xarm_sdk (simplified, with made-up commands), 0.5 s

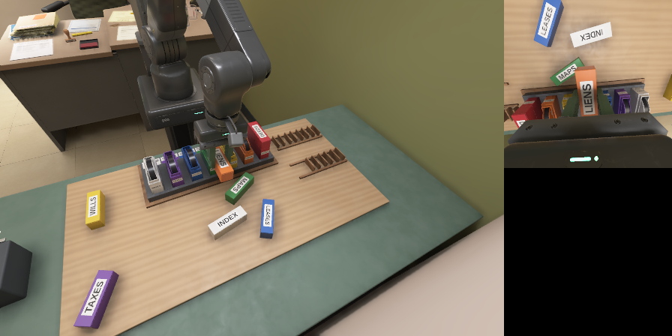R 555 19 150, -3 -9 -100, 4 -100 8, 31. Base. Camera 942 -89 575, -59 31 -75, 42 91 4
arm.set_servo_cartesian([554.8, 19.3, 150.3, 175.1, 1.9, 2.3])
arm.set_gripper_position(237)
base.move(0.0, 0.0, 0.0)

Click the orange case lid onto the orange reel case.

arm.set_servo_cartesian([474.7, 106.8, 170.0, 173.0, 3.0, 1.2])
arm.set_gripper_position(162)
base.move(0.0, 0.1, 0.0)
